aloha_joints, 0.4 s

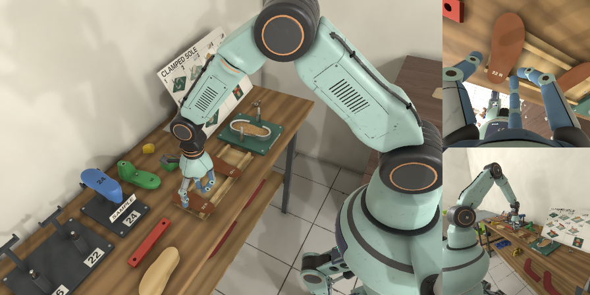R joints 6 32 105 1 35 108, 465 -50 57, 0 0 -100, -41 -91 0, 43, tips 0 -69 147, 9 5 147, -10 1 146. Torso joints 265. Base. Camera 221 534 801, 20 -70 -68, -98 -21 -7
[0.100, 0.554, 1.841, 0.023, 0.604, 1.879, 0.30, 0.000, -0.069, 0.147, 0.009, 0.005, 0.147, -0.010, 0.001, 0.146, 0.265, 0.000, 0.000, 0.000]

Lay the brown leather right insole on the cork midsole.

[0.103, 0.609, 1.842, 0.026, 0.547, 1.882, 0.30, 0.000, -0.069, 0.147, 0.009, 0.005, 0.147, -0.009, 0.001, 0.146, 0.265, 0.000, 0.000, 0.000]
